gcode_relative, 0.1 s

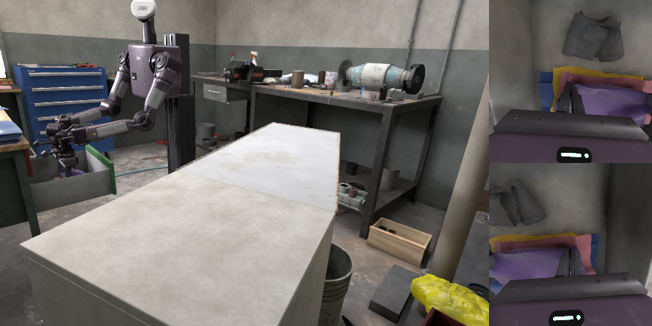R 548 -93 555, 6 0 -100, -1 -100 0, 3. L 551 75 555, 5 0 -100, -1 -100 0, 4. Base. Camera 863 1608 1160, -65 -68 -34, -73 68 4

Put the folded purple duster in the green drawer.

T1 G91 G1 X3.4 Y0.6 Z-5.2 A-0.2 B0.9 C0.1 S0.4
T2 G91 G1 X3.8 Y-0.9 Z-4.8 A0.2 B0.4 C0.1 S1.7
